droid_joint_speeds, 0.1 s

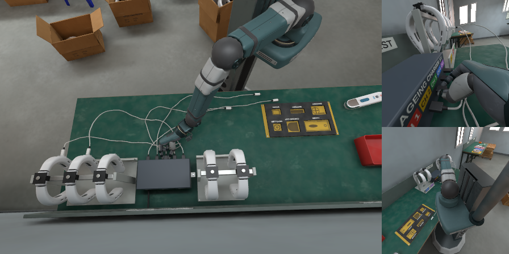R joints 100 78 84 -43 62, -19 -683 38, 43 -64 -63, -81 -58 4, 3, tips 15 35 124, 15 61 126, 7 45 63. Torso joints 716. Base. Camera 214 -713 989, -25 22 -94, 74 67 -3

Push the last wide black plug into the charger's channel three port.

[-0.03, -0.01, -0.04, 0.09, -0.02, 1.00, 0.000, 0.000, 0.000, 0.000, 0.000, 0.000, 0.000, 0.000, 0.000, 0.000, -0.003, 0.000, -0.01]
